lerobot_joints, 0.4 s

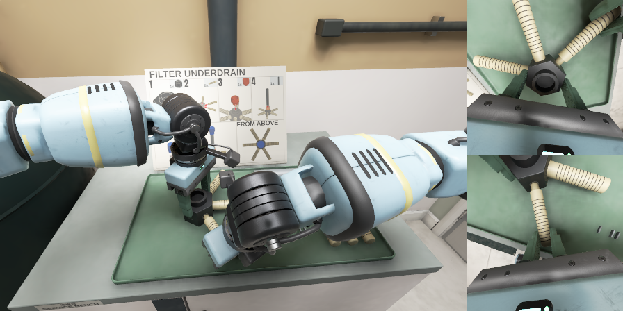R joints 124 25 -98 123 -110 76 -108, 438 -21 36, 32 17 -93, 49 -87 1, 21. L joints 131 14 -103 81 -78 82 124, 551 43 56, 0 0 -100, -86 51 0, 68. Torso joints 373. Base. Head -6 37. Camera 213 -9 430, 80 -8 -60, -10 -100 0
{"right_j1.pos": 124.4, "right_j2.pos": 24.5, "right_j3.pos": -97.7, "right_j4.pos": 123.0, "right_j5.pos": -110.0, "right_j6.pos": 76.0, "right_j7.pos": -107.6, "right_grip.pos": 19, "left_j1.pos": 130.9, "left_j2.pos": 14.2, "left_j3.pos": -103.3, "left_j4.pos": 81.3, "left_j5.pos": -77.6, "left_j6.pos": 81.8, "left_j7.pos": 124.3, "left_grip.pos": 61, "t1.pos": 373.5, "forward.pos": 0.0, "left.pos": 0.0, "turn_left.pos": 0.0, "pan.pos": -5.7, "tilt.pos": 36.7}

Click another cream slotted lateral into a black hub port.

{"right_j1.pos": 124.2, "right_j2.pos": 23.1, "right_j3.pos": -97.4, "right_j4.pos": 119.0, "right_j5.pos": -109.3, "right_j6.pos": 75.2, "right_j7.pos": -110.1, "right_grip.pos": 11, "left_j1.pos": 130.6, "left_j2.pos": 14.3, "left_j3.pos": -103.5, "left_j4.pos": 82.4, "left_j5.pos": -78.1, "left_j6.pos": 81.0, "left_j7.pos": 125.4, "left_grip.pos": 52, "t1.pos": 373.3, "forward.pos": 0.0, "left.pos": 0.0, "turn_left.pos": 0.0, "pan.pos": -5.6, "tilt.pos": 36.7}
